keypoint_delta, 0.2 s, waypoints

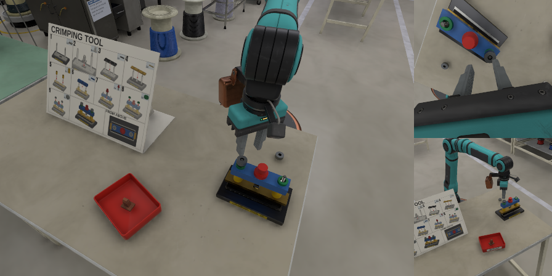R 109 404 358, 0 100 -1, -92 0 -39, 36. Base. Camera 564, 2 73 69, 100 -3 0

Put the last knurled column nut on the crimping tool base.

R543501531494500511506500491 B500500500
